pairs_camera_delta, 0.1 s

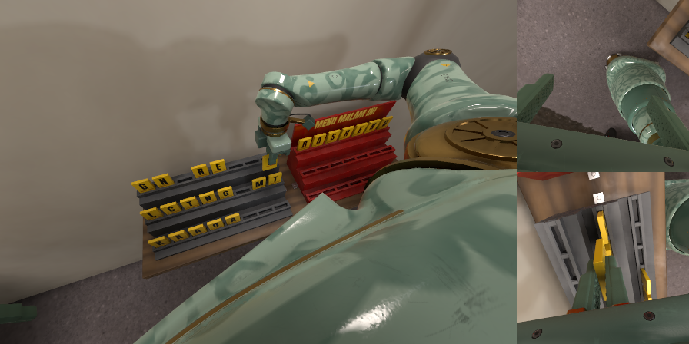R 38 -39 558, 0 56 83, 32 79 -53, 8. L -428 263 288, 0 56 83, 79 -51 34, 110. Base. Head -38 56. Camera 1455, 0 -56 -83

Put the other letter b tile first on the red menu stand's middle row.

R: position x=+52 y=-3 z=+10 rotation rx=+0.0 ry=+0.2 rz=-0.1 grip=-8 | L: position x=+0 y=+0 z=+0 rotation rx=+0.0 ry=-0.1 rz=+0.0 | base forward=+0 left=+0 turn_left=+0.0
